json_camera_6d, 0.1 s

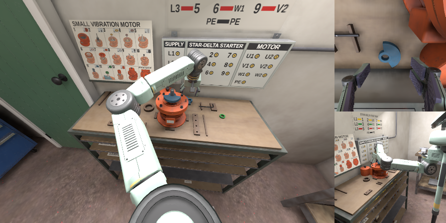R 138 -114 707, 4 45 89, -99 -8 8, 80. Base. Head 9 43. Camera 495, 0 -73 -68
{"arm": {"position": [0.138, -0.114, 0.707], "rotation": [-0.110, 0.887, -0.448, -0.993, -0.080, 0.085], "gripper": 0.080}, "base": [0.000, 0.000, 0.000], "head": [0.153, 0.754]}

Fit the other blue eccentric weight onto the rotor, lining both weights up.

{"arm": {"position": [0.139, -0.108, 0.719], "rotation": [-0.109, 0.887, -0.448, -0.993, -0.079, 0.085], "gripper": 0.080}, "base": [0.000, 0.000, 0.000], "head": [0.152, 0.754]}
